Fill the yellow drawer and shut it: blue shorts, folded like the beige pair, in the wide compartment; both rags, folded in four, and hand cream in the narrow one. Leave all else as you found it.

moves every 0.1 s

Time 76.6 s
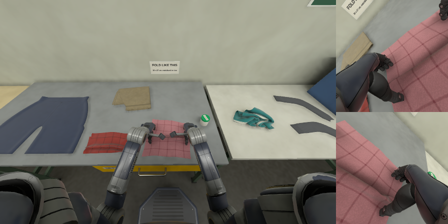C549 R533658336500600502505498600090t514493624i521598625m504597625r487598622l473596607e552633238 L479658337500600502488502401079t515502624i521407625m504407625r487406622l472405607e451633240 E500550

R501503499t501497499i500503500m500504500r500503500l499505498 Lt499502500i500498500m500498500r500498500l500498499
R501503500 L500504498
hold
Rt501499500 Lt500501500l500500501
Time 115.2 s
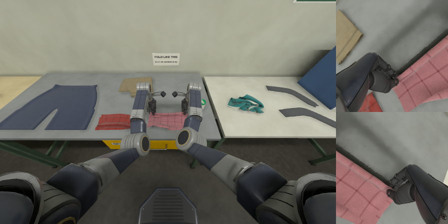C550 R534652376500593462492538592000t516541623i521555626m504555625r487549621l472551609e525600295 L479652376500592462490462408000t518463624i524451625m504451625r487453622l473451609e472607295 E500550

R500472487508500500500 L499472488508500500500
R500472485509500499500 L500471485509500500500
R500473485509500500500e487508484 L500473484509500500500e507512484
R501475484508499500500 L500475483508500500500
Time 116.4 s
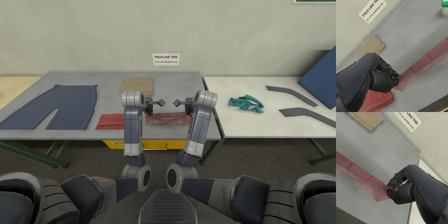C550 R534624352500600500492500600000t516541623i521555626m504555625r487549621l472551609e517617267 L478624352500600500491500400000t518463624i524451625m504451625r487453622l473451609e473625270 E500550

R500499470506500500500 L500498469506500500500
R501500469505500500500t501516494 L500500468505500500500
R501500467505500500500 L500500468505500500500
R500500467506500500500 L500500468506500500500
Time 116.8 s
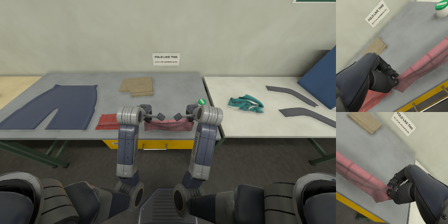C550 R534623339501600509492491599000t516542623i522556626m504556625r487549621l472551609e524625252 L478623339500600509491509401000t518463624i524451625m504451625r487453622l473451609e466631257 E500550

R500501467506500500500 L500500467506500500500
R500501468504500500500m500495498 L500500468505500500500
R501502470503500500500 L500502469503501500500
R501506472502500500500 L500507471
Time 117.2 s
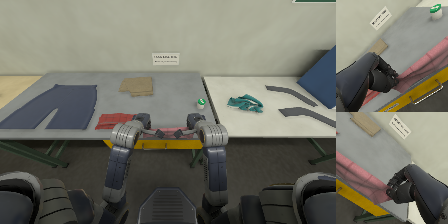C549 R533624326501598517492483598000t516542623i522556626m504556625r487549621l472551609e547633239 L478623326500599517490517402000t518463624i524451625m504451625r487453622l473451609e454633243 E500550

R501510473 L500511472500500500500
R500515477 L500514478
R500520483497500501500 L500519485498500500500
R500524491495500501500 L499522492496500500500
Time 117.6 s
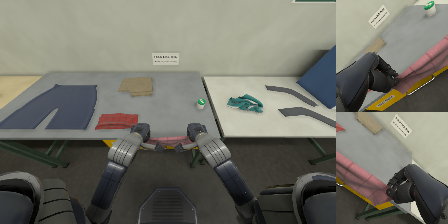C549 R533629317500598517492483598000t516542623i522556626m504556625r487549621l472551609e579630237 L478630317500599517491516402000t518463624i524451625m504451625r487453622l473451609e441632232 E500550

R500525498494500500500 L499523497495500500500
R500522501495500500500 L500521501495500500500
R500517501496500500500 L500517502496500500500
R501511500 L500510501
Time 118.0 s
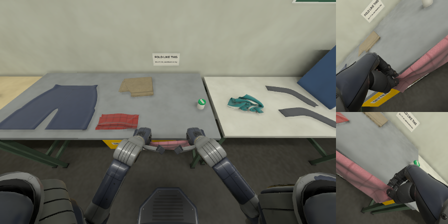C550 R533638316500599511492489599000t516542623i522556626m504556625r487549621l472551609e584628236 L478638317500599510491510401000t518463624i524451625m504451625r487453622l473451609e440631230 E500550

hold
L499500498500500500500
hold
hold
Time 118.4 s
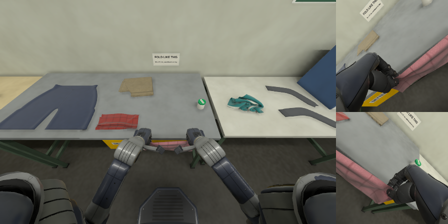C549 R533640316500600509492491599000t516542623i522556626m504555625r487549621l472551609e584628235 L478640317500600509491509401000t518463624i524451625m504451625r487453622l473451609e439631229 E500550

hold
hold
hold
hold
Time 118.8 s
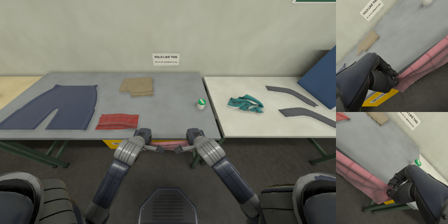C549 R533640316500600509492491599000t516542623i522556626m504555625r487549621l472551609e584628235 L478640317500600509491509401000t518463624i524451625m504451625r487453622l473451609e439631229 E500550

L500500499
hold
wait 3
R500503503498500500500 L500503503498500500500
R500507507496500500500 L500507507497500500500
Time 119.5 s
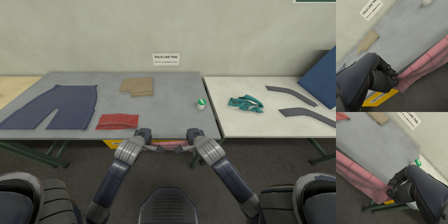C549 R533641317500600508492492599000t516542623i522556626m504555625r487549621l472551609e583628236 L478641317500600508490508401000t518463624i524451625m504451625r487453622l473451609e440632230 E500550

R500510512495500500500 L499510512495500500500
R500510516494501500500 L499512515493500500500
R500508518493501500500 L499509518493500500500
R500507518493500499500 L499506520494500500500
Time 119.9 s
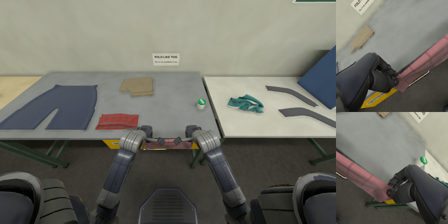C550 R533645323500600499493501600000t516542623i522556626m504555625r487549621l472551609e563633237 L478645324500600498491498400000t518463624i524451625m504451625r487453622l473451609e448633237 E500550

R499505519494500499500 L500504521494500500500
R499504521494500500500 L499503521494500500500
R500502523494500500500 L500502522494500500500
R501502523495500500500 L500502523494500500500
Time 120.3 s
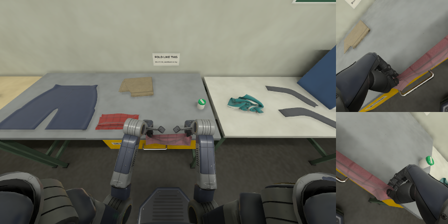C550 R533647331500599490493510599000t516541623i522555626m504555625r487549621l472551609e533630245 L478647332500600490490490401000t518463624i524451625m504451625r487453622l473451609e459633249 E500550

R501502522495500500500 L500502523495500500500e522493526
R501503522495500499500 L500503521495500500500
R500503522495500499500m501495498 L501504521495500500500
R500503521495500500500 L500504521495500500500
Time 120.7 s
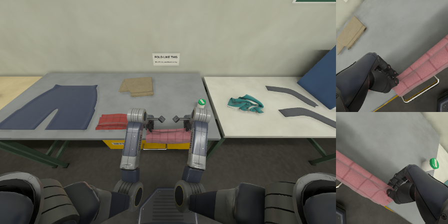C550 R533649342500598480493520598000t516541623i522555626m504555625r487549621l472551609e522623258 L478649342500598480490480402000t518463624i524451625m504451625r487453622l473451609e467630260 E500550

R500503521495500500500 L500503521495500500500
R500504521495500500500e490484528 L500504521495500500500
R500505521495500500500 L500504521495500500500
R500504521496500500500 L500504521495500501500
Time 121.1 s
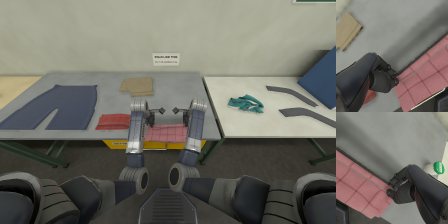C550 R533651351500596471492529595000t516541623i522555626m504555625r487549621l472551609e518617270 L478651352500596472490472405000t518463624i524451625m504451625r487453622l473451609e471625271 E500550

R501504521496500500500 L500504522496500501500
R500504521495500500500 L500504521496499500500
R500503521496500500500 L500503521496499500500
R501502521498500500500 L500503521497500500500
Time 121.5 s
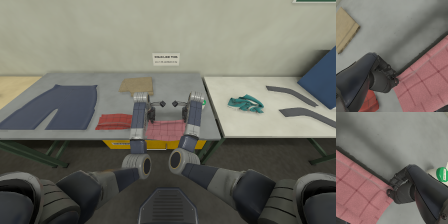C550 R533653359500594465492535593000t516541623i522555626m504555625r487549621l472551609e519610281 L478653360500594465491465407000t518463624i524451625m504451625r487453622l473451609e473619281 E500550

R500503521498500500500 L500503521498500500500
R500503521498500500500 L500503520498500500500
R500502519498500500500 L500502519498500500500
R500502516498500500500 L500502517498500500500
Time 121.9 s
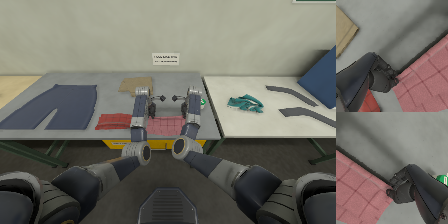C550 R534654370500592460492539592000t516541623i522555626m504555625r487549621l472551609e523604291 L478654370500592461491461409000t518463624i524451625m504451625r487453622l473451609e473612291 E500550

R501501512 L500501513
R501500508500500500500 L500500508500500500500
R500499504500500500500 L500499503
hold
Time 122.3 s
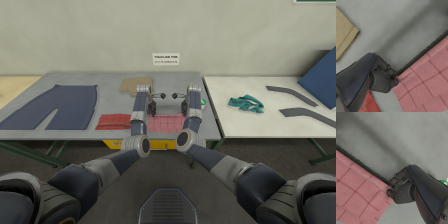C550 R534655374500591459492541591000t516541623i522555626m504555625r487549621l472551609e526601295 L479655374500591459491459409000t518463624i524451625m504451625r487453622l473451609e472608295 E500550

hold
R500499499501500500500 L500499499
R500498499t501511496i499491497m500497499r500502500l500502500 L500498499501500500500t499484494i496508496m500503498r500498500l499498500
R500498499502500500500t500497500i499503499m500506500r500511501l499511500 L500497499502500500500t498498498i498496500m500492500r500492500l498489500
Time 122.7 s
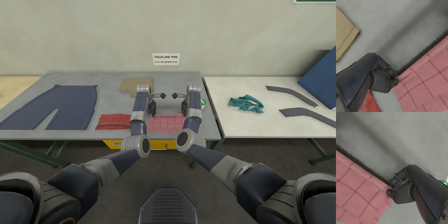C550 R534655374500591460492540591000t516541623i522555626m504555625r487550621l472552609e525601295 L478655375500592460491460409000t517463624i523451625m504451625r487453622l473451609e472608295 E500550

R500497499t499494501m500504500r501508500l500509500 L500497499t498499500i498493501m500493500l500492500
R500497498502501500500t499484501i500513500m500513500r500516500l501515500 L500496499502500500500t499508500i499487499m501487500r500483501l500486500
R500497499t499480501i500517500m500513500r501510499l500512500 Lt499517500i499474498m500483500r500483500l500486500
R500498499501500500500t500486500i500512500r500510500l500509500 L500498499i500479498l500490500
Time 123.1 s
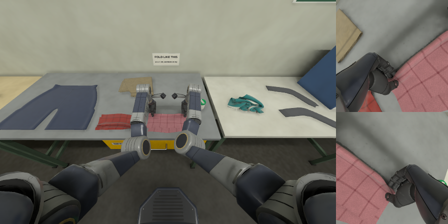C550 R534654374500592462493538592018t515531624i521564625m504564625r487563621l472565610e525602294 L479654375500593462491462408011t515467624i521444626m504440625r487439622l472438610e473609294 E500550

Rt500494500i500505500r500507500l500507500 Lt500508500i500488500r500492499l501491500
L500499499i500499501r500496500
hold
Lt500499500
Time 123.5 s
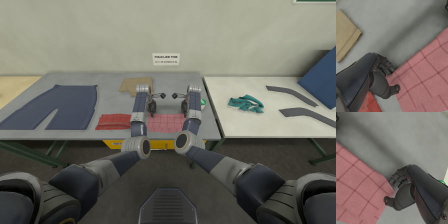C550 R534654374500593462493537592036t515521624i521572625m504572625r488572621l472574610e525602294 L478654375500593462491462408036t515479624i521427625m504429625r487428621l473427610e473609294 E500550

hold
hold
R500499498
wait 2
R500499499
hold
R500497501501500500500 L500497500502500500500
R500494503503500500500 L500493503503500500500
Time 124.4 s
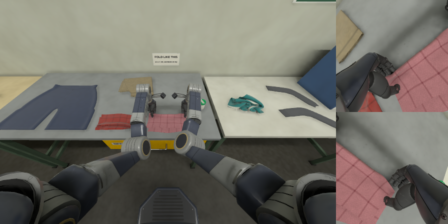C550 R534653375500593463493537593036t515521624i521572625m504572625r487572621l472575610e524602294 L478653375500593464491464407035t515478624i521428625m504428625r487428622l473426610e473609294 E500550

R501489505505500501500 L500490505505500500500
R501486507507499501500e496498498 L500486506507500500500
R500485506509499500500e493500495 L501485505509500500500
R500486502511500500500 L500486502511500500500
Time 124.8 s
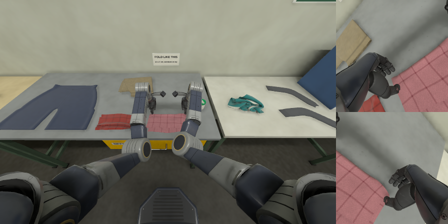C550 R534647378500597474492525596036t515521624i521572625m504572625r487572621l472575610e522602292 L479647379500597475491475404035t515478624i521428625m504428625r487428622l473426610e473610292 E500550

R500488499512500500500 L500487499512500500500
R500488498512500500500 L500488498512500500500
R501489498511500500500 L500490498511500500500
R501492498510500500500 L501492498510500500500
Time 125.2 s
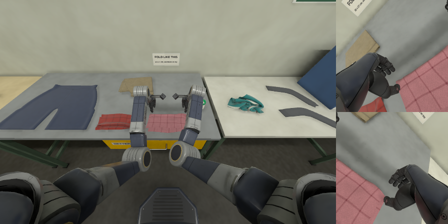C550 R534643379500600492492508599036t515521624i521572625m504572625r487572621l472575610e520607286 L479643379500600492491492401035t515478624i521428625m504428625r487428622l473426610e473616286 E500550

R500494498508500500500 L500493498509500500500
R500495498506500500500 L500495498507500500500
R500497498504500500500 L500497498504500500500
hold
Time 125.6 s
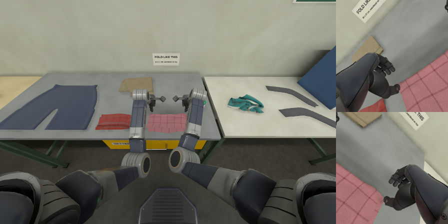C550 R534641379500600500492500600036t515521624i521572625m504572625r487572621l472575610e519610281 L479641379500600500491500400035t515478624i521428625m504428625r487428622l473426610e473619281 E500550

hold
hold
hold
R499499493 L501499493e504500498
R497500485499500500500 L501500486499500500500
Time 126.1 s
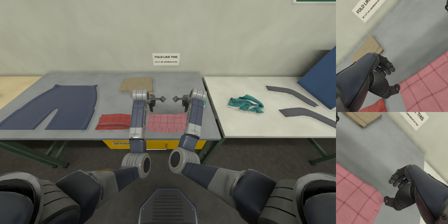C550 R534641378500600500492500600036t515521624i521572625m504572625r487572621l472575610e519611280 L479641378500600500491500400035t515478624i521428625m504428625r487428622l473426610e473619280 E500550

R496501478498499500500 L502501479497500500500
R496502473497498500500 L502502475496500500500
R496503473496498500500e497507486 L502504474496501500500
R496505475496498500500e497506487 L501505476496500500500
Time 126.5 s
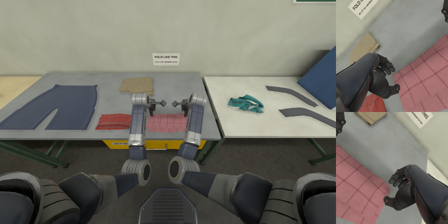C550 R532642369500600497490503599036t515521624i521572625m504572625r487572621l472575610e518615273 L479642370500600496491496401035t515478624i521428625m504428625r487428622l473426610e473623275 E500550

R496506477496499500500 L501506478496500500500
R496508478496499500500 L502507479496500500500
R497508480496498500500 L501508481496500500500
R499509481496498500500 L501509482497500500500
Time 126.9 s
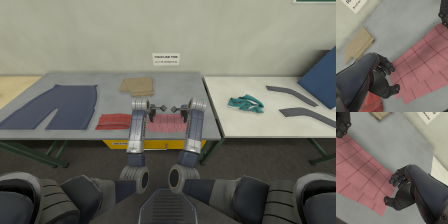C550 R530645359500600491488509599036t515521624i521572625m504572625r487572621l472575610e519618267 L480645360500600491491491401035t515478624i521428625m504428625r487428622l473426610e471626269 E500550

R499510483496498501500 L501510484496500499500
R499511485496499501500 L500511485495500500500
R499514488495499500500 L500513488495500500500
R500515490495500500500 L500515490495500500500
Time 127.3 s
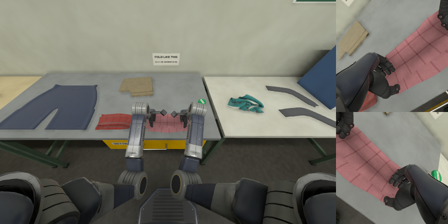C550 R530651352500599484485516598036t515521624i521572625m504572625r487572621l472575610e520621264 L480651353500599484491484402035t515478624i521428625m504428625r487428622l473426610e470627266 E500550

R501514493496500500500 L500514493496500500500
R500510495497500500500 L500510495
R500505497 L500505497499500500500
hold
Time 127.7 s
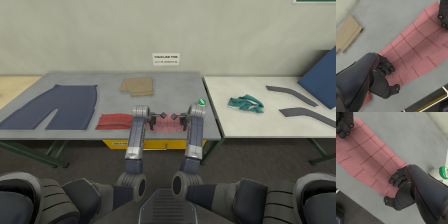C550 R530655350500598479485520597036t515521624i521572625m504572625r487572621l472575610e521621263 L480655351500598480491480402035t515478624i521428625m504428625r487428622l473426610e469628264 E500550

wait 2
L500500499
R500501499
R500502499 L500501499
R501502499
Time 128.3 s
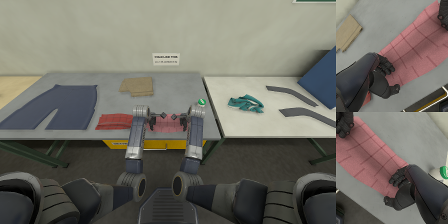C550 R530656350500598479485520597036t515521624i521572625m504572625r487572621l472575610e522622263 L480656351500598479491480403035t515478624i521428625m504428625r487428622l473426610e469628265 E500550

R501502499
hold
R500501498
hold
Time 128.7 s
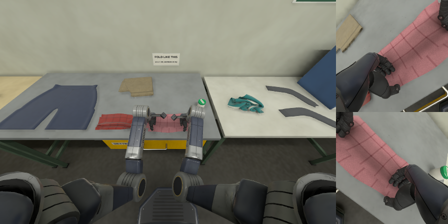C550 R530657350500598480485520597036t515521624i521572625m504571625r487572621l472575610e522622262 L480656351500598479491480403035t515478624i521428625m504428625r487428622l473426610e469628265 E500550

hold
R500501499
R500501498 L501500498
R501501495m499501501 L502500496
R502500493 L502499494
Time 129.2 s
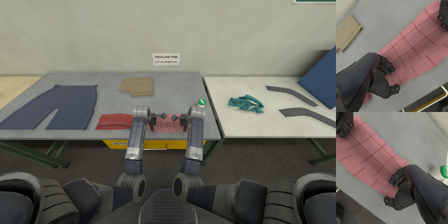C550 R530657349500598480486520597036t515521624i521572625m504572625r487572621l472575610e522622262 L480656350500598479491480403035t515478624i521428625m504428625r487428622l473426610e469628264 E500550

R502500492 L502499493
R502500493 L502499493
R502500493i500499500 L502499494
R502500493 L502499494
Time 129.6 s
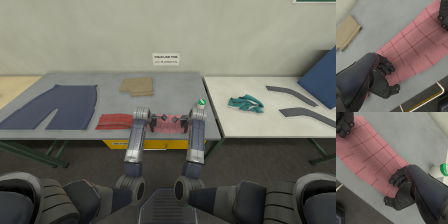C550 R531656346500598480485520597036t515521624i521572625m503572626r487572621l472575610e523623260 L481656348500598480491480403035t515478624i521428625m504428625r487428622l473426610e468629262 E500550

R502500493m501501500 L502499493
R502500493 L502499493
R502499493 L502499494
R502499494 L502500494
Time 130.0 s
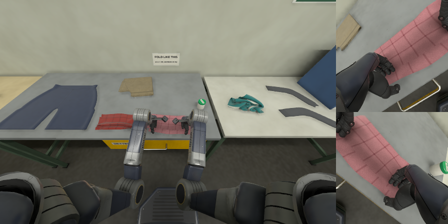C550 R532656344500598480486520597036t515521624i521571625m504573625r487572621l472575610e525625257 L482656345500598480491480403035t515478624i521428625m504428625r487428622l473426610e467630260 E500550

R501499494 L501500493
R501499495i500501500m500499500 L501499494
L501499497
hold
R500500499
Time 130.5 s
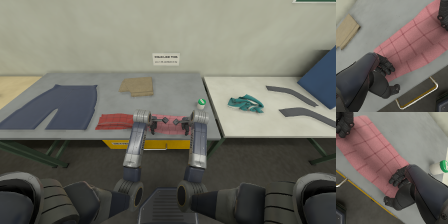C550 R532656342500598479485520597036t515521624i521572625m504572625r487572621l472575610e525625256 L482656344500598480490480403035t515478624i521428625m504428625r487428622l473426610e466630259 E500550

hold
R500497499501500500500t500499500i500501500m500502500r500502500l500502500 L500497499501500500500m500499500l500499500
R500492499504500500500 L499491498504500500500
R500487498507501499500t500495500i500505500m500505500r500505500l501505500 L499486496508500500500t500502500i500498500m500498500r500498500l500498500
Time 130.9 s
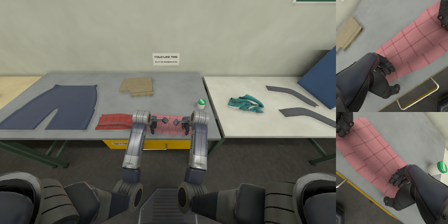C550 R532655342500598482485518597038t515521624i521573625m504573625r487574621l472576610e526626255 L482654344500598482491482402036t515478624i521428625m504428625r487428622l473425610e466630258 E500550

R501482498509501499500 L498482493511499500500
R502480499510501500500t500493500i500507500m500507500r500507500l500507499 L497482491513499500500t500502500m500498500r500498500l500498500
R502481500510501500500t500494500i500505500 L496488489514498500500
R503483501508502500500t500494500i500506500m500506500r500506500l500506500 L493494486514498500500t500502500i500499500r500499500l500498500
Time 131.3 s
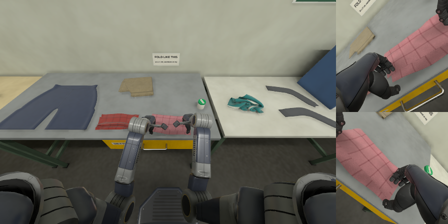C550 R533646343501600498488502599053t515513624i521581625m504581625r487581621l472584609e529628250 L480647341500600503493503400040t515480624i521426625m504425625r487425622l473423610e459633249 E500550

R504483503507502501500t500494500i500506500m500506500r500506500 L488497481513498500500m500499500
R504483504507502501500t500494500i500506500m500506500r500506500l500505500 L483498475513498500500i500499500m500499500r500498500
R505484505507502500500t500492500i500507500m500507500r500507500l501504499 L479499471513498499500
R506485505507502500500i500506500m500506500l500505498 L477499469513498499500t500501500i500499500m500499500l500499500
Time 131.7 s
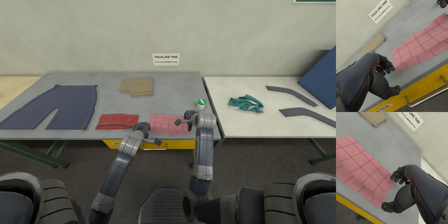C550 R535639346500600508491492599069t515505625i521589625m504589626r487590621l473590609e530628250 L472646331501597523496523403042t515482624i521425625m504425625r487424622l473422610e442632230 E500550

R506486506506502501500t500492500i500508500m500508500r500508500l500507497e496497502 L477499469514498500500
R506487506506502501500t500494500i500506500m500506500l499507498e495497502 L478500471514498500500t500501500i500498500m500499500r500499500
R506488506506502501500t500492500i500508500m500508500r500508500l500507497 L481501474513498499500
R506489505506503500500t500493500i500506500m500507500r500507500l500505498 L483504478513498499500
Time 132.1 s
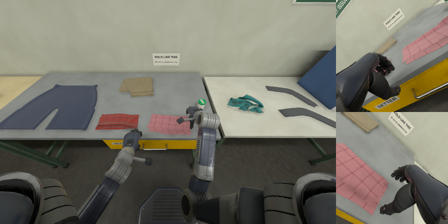C549 R537635349499599516493484599085t515497625i521597626m504597626r487597622l472597606e529628251 L464646321500591540499540409044t515482624i521423625m504424625r487423622l472421610e425619208 E500550

R505489505506503500500i500505500l500504498 L485507481514499500500
R504491504505502500500t500496499i500504499m500504499r500505500l499505497 L490510484511500500500e525479462
R503495503504501500500r500503500 L496509489507501500500e526488476
R502497501502501500500m500502500 L497507494505500500500e525494485
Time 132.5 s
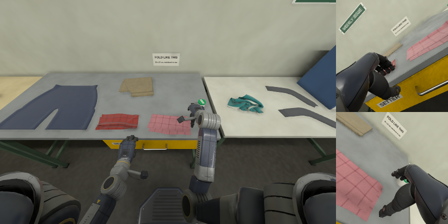C549 R539631352500597523497477597096t514491624i521600626m504603625r487604622l472600605e530628250 L459650315500583555499555417045t515483624i521423625m504423625r487423622l472421610e433610192 E500550

R501498501501501500500i500503499 L496504497506500500500e529496488
R501497501502501500500 L497507495e531496489
R501497501 L498512492e506496495
R501497500502501501500i500502499 L497510493502500500500e474496502
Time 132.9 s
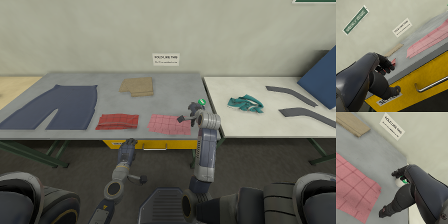C549 R539630352500597525498475597096t514490624i521601626m504604625r487604622l472599605e529628250 L458653313500581559499559419045t515483624i521423625m504423625r487423622l472421610e442609188 E500550

R501496501503501501500t501498500i500504499m500502500r500502500l500505498 L495510493506500500500e451495509
R501495503504501500500t501500500i500502499m500499500r500499500l500503498 L493517491509500500500e445495517
R502495503503502500500t500498499i500505498m500502500r500502500l500504498 L493518492510500500500e457498519
R502496503503502500500t500499500 L495514494508500500500
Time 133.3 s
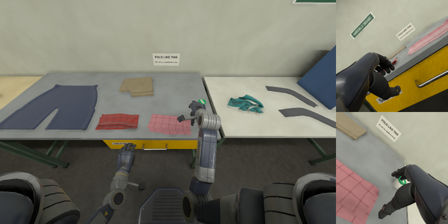C549 R540628354500596530501470596096t515488623i521600626m504605625r487606622l472604602e530628250 L455660310500573569499569427045t515483624i521423625m504423625r487423622l472421610e422607194 E500550

L498508496505500500500
L500503498
hold
hold
hold
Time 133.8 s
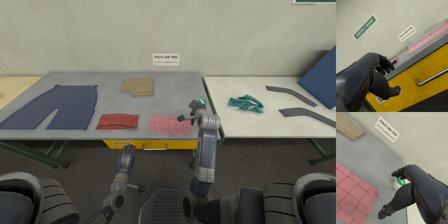C549 R540628354500595531501469595096t515488623i521601626m504606625r487607622l472605602e530628249 L454662310500571571499571429045t515483624i521423625m504423625r487423622l472421610e418607197 E500550

hold
L501499499
R502499499
L501499499
hold
R500500499
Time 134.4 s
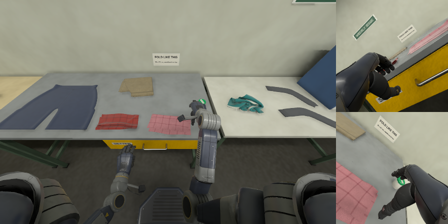C549 R540628354500595531501469595096t515488623i521601626m504606625r487607622l472605602e530628250 L454662310500571571499571429045t515483624i521423625m504423625r487423622l472421610e418607196 E500550

hold
B500498500
B500489500
B500474500
B500460501
